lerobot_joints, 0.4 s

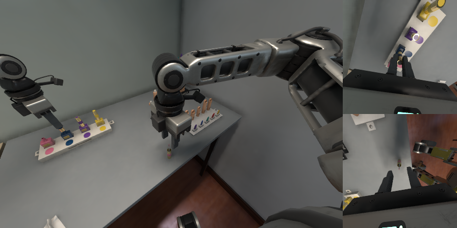R joints 104 33 -95 122 101 -86 -25, 332 -79 111, 0 1 -100, -92 -39 0, 38. L joints 96 48 -93 77 93 -91 159, 527 307 97, 1 0 -100, -77 -64 -1, 13. Torso joints 301. Base. Head -16 41. Camera 121 -24 402, 73 -21 -65, -27 -96 0
{"right_j1.pos": 103.9, "right_j2.pos": 32.7, "right_j3.pos": -95.1, "right_j4.pos": 121.8, "right_j5.pos": 101.3, "right_j6.pos": -85.7, "right_j7.pos": -24.9, "right_grip.pos": 35, "left_j1.pos": 95.8, "left_j2.pos": 47.7, "left_j3.pos": -93.4, "left_j4.pos": 76.6, "left_j5.pos": 93.4, "left_j6.pos": -91.2, "left_j7.pos": 158.5, "left_grip.pos": 12, "t1.pos": 300.6, "forward.pos": 0.0, "left.pos": 0.0, "turn_left.pos": 0.0, "pan.pos": -15.9, "tilt.pos": 40.7}

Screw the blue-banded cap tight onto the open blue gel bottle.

{"right_j1.pos": 104.0, "right_j2.pos": 32.7, "right_j3.pos": -95.1, "right_j4.pos": 121.7, "right_j5.pos": 101.4, "right_j6.pos": -85.7, "right_j7.pos": -25.0, "right_grip.pos": 35, "left_j1.pos": 96.2, "left_j2.pos": 47.7, "left_j3.pos": -93.2, "left_j4.pos": 76.7, "left_j5.pos": 93.7, "left_j6.pos": -92.2, "left_j7.pos": 158.6, "left_grip.pos": 0, "t1.pos": 300.3, "forward.pos": 0.0, "left.pos": 0.0, "turn_left.pos": 0.0, "pan.pos": -15.8, "tilt.pos": 40.6}
